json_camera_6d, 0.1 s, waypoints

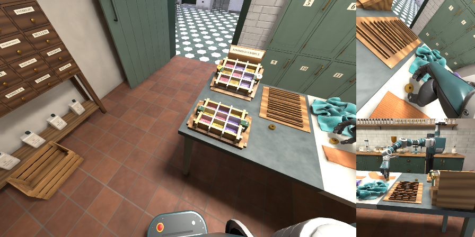R 731 81 587, 0 64 77, 29 -74 61, 40, tips 15 19 124, 23 74 125, 6 74 125, -10 40 66, -22 39 59. Base. Camera 559, -1 -63 -78
{"arm": {"position": [0.731, 0.081, 0.587], "rotation": [-0.956, -0.226, 0.187, 0.293, -0.738, 0.608], "gripper": 0.040, "thumb": [0.015, 0.019, 0.124], "index": [0.023, 0.074, 0.125], "middle": [0.006, 0.074, 0.125], "ring": [-0.010, 0.040, 0.066], "little": [-0.022, 0.039, 0.059]}, "base": [0.000, 0.000, 0.000]}

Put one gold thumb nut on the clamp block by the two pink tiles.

{"arm": {"position": [0.733, 0.091, 0.597], "rotation": [-0.956, -0.225, 0.186, 0.292, -0.738, 0.608], "gripper": 0.039, "thumb": [0.015, 0.019, 0.124], "index": [0.023, 0.074, 0.126], "middle": [0.006, 0.074, 0.125], "ring": [-0.010, 0.040, 0.066], "little": [-0.021, 0.039, 0.059]}, "base": [0.000, -0.001, 0.000]}
